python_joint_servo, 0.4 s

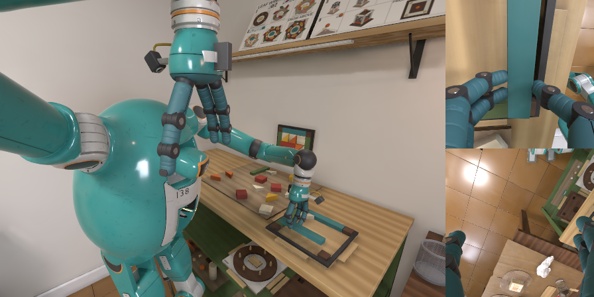R joints 122 84 -71 112 127 -108 -29, 327 -250 451, 0 0 -100, 0 100 0, 126, tips 0 -75 146, 12 74 147, -12 74 147. L joints 51 46 -39 97 -111 98 -70, 452 195 62, -5 -12 -99, -46 -88 13, 25, tips 0 22 145, 12 -20 147, -12 -20 147. Torso joints 482. Base. Camera 472 -506 534, -38 88 -28, 92 39 0
right.servo_j([2.132, 1.472, -1.248, 1.950, 2.224, -1.890, -0.501])
right.gripper.move(0.126)
right.move_thumb(0.000, -0.075, 0.146)
right.move_index(0.012, 0.074, 0.147)
right.move_middle(-0.012, 0.074, 0.147)
left.servo_j([0.887, 0.796, -0.673, 1.696, -1.941, 1.708, -1.214])
left.gripper.move(0.025)
left.move_thumb(0.000, 0.022, 0.145)
left.move_index(0.012, -0.020, 0.147)
left.move_middle(-0.012, -0.020, 0.147)
torso.move(0.482)
base.move(0.000, 0.000, 0.000)

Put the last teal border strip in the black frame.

left.servo_j([0.841, 0.786, -0.694, 1.748, -2.001, 1.643, -1.191])
left.gripper.move(0.010)
left.move_thumb(0.000, 0.012, 0.142)
left.move_index(0.012, -0.013, 0.145)
left.move_middle(-0.012, -0.013, 0.145)
